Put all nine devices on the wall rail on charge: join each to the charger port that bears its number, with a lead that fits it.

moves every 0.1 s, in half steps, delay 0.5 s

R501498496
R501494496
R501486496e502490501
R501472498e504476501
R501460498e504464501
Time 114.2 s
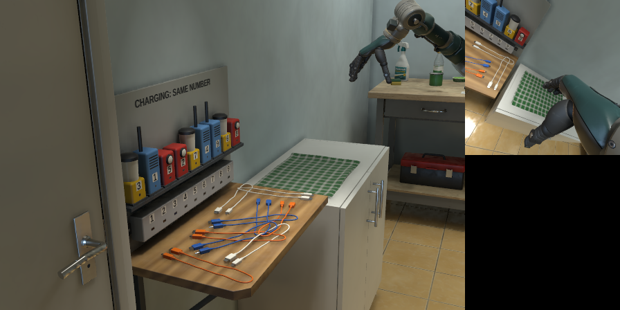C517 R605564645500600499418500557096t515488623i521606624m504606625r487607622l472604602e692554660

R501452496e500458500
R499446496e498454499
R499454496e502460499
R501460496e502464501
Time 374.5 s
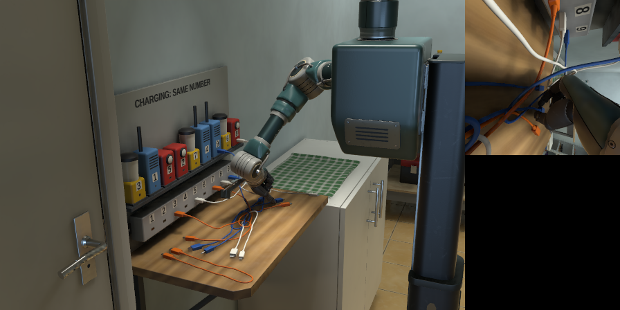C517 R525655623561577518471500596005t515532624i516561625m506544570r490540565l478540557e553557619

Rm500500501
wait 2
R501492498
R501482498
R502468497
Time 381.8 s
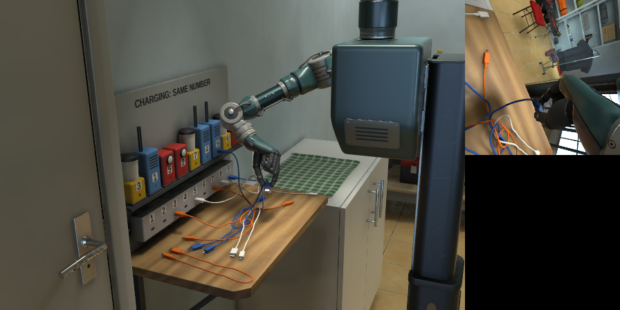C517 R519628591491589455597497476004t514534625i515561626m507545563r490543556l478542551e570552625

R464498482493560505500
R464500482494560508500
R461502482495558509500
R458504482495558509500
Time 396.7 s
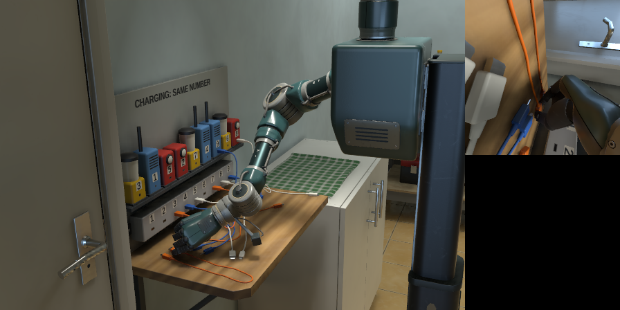C517 R459655544435561544444500417003t514534624i515560625m506544564r490542556l478541551e534572601

R543408523t503518493i503483493e538430542
R545416540500498500500t503521492i504481492e560432550
R547430557t503523491i504478491e580438553
R547448573499496502500t503525490i504476490e612464555
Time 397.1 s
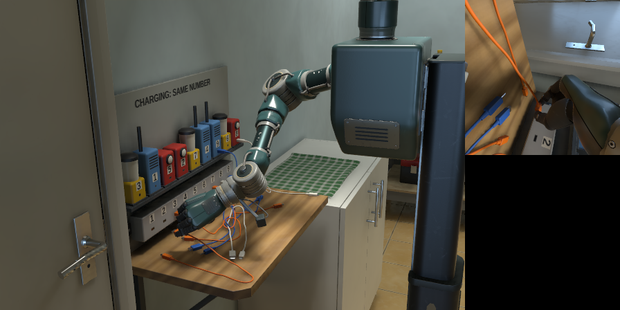C517 R464637544435561544444500417004t514534624i516561625m507545563r490543556l478542551e535558608

R541470583498496503500e635486555
R535494594498496503500
R526514597498496503500t503522492i504478491
R519528596498494503500t503515495i503485495
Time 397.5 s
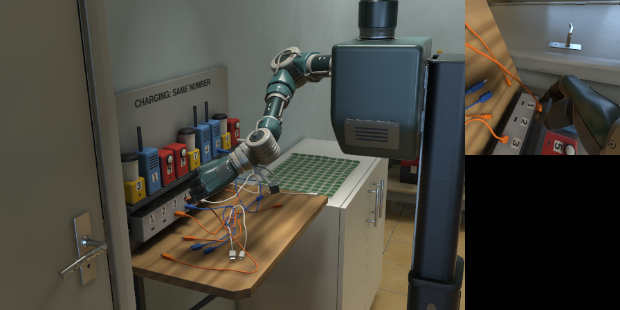C517 R472620549434561544445500417003t515534624i516560625m507545563r490543556l478542551e543547615

R515542591498494503500t502511497i502489497
R508552587498496503500
R505552575
R501544554
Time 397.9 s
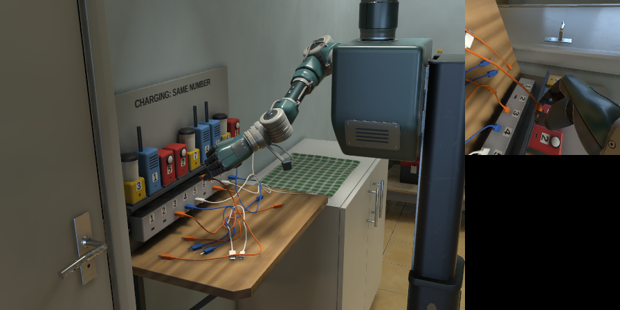C517 R481613568432561541447498415003t514535624i515560625m507545563r490543556l478542551e569542626

R497532536500498503500
R498528529
R499528530
R495528526
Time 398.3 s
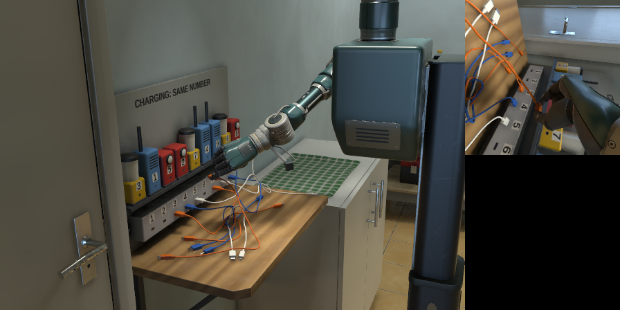C517 R484621588429560537451495413004t515534624i516561626m507545563r490543556l478542551e589549628

R493530525e528574471
R493530525e527578465
R497530526500500500500t502512496i502487495e520566468
R494526521t502511497i502488496e508552473
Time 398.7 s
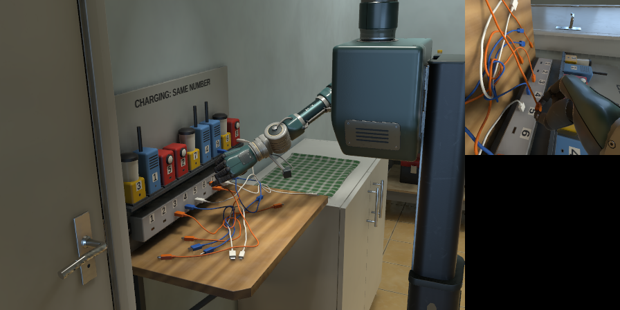C517 R484630598428560536452494413004t515534624i516561626m507545563r490543556l478542551e595558626

R492524519500500503500e502542478
R494516511e501526486
R499504502i501489496e499510494
Re501502498
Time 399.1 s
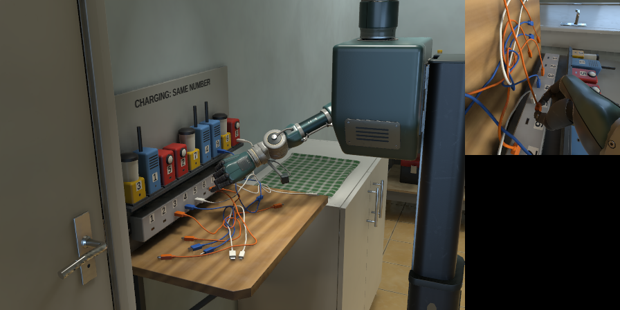C517 R483637605428560536452494413004t515534624i516561626m507545563r490543556l478542551e600572621

hold
R500498497501500498500
R497498498504498495500
R494496501503496492500
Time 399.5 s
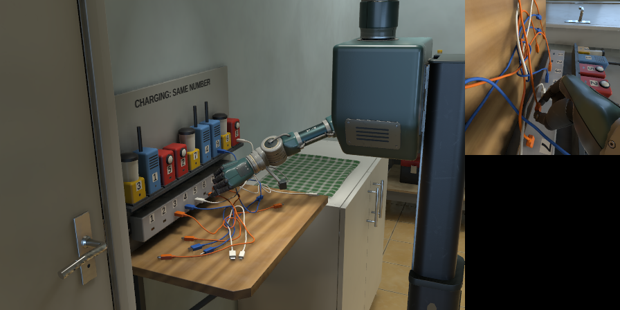C517 R482643610428560535452493412004t515534625i516561625m507545563r490543556l478542551e601581616

R493496502503496492500
R494498501
R496498499
R497498498
